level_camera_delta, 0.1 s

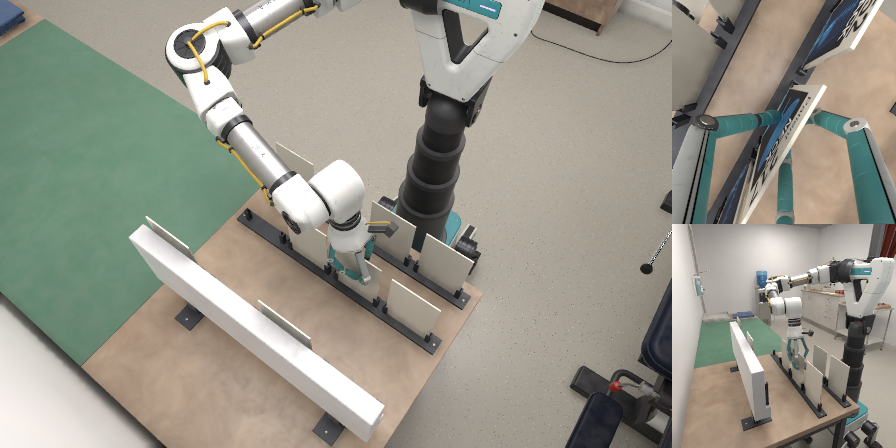R 49 992 465, 17 98 -10, -60 2 -80, 6, tips 0 -10 199, 6 6 199, -7 6 199. Base. Camera 1103, 0 86 51, 100 0 0

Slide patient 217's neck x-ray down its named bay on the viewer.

R500500500500500500513t500493500i508503500m492503500 B500500500
